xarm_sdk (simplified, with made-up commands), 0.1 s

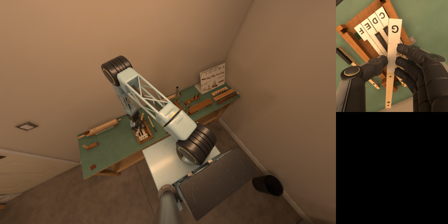R 553 231 121, 0 6 -100, 56 83 5, 13, tips 0 -20 175, 30 17 178, 0 17 178, -30 16 178. Base. Camera 0 172 1229, 45 -24 -86, -47 -88 0
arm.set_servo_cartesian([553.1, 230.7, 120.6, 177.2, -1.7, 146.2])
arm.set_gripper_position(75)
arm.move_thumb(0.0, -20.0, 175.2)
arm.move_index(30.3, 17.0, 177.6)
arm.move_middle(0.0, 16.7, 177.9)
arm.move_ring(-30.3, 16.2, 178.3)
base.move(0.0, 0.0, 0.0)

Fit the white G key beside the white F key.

arm.set_servo_cartesian([547.6, 211.7, 117.0, 176.7, -1.3, 155.7])
arm.set_gripper_position(0)
arm.move_thumb(0.0, -2.0, 167.8)
arm.move_index(30.3, 7.7, 174.5)
arm.move_middle(0.0, 8.3, 175.0)
arm.move_ring(-30.3, 5.7, 174.6)
base.move(-0.1, 0.0, 0.0)
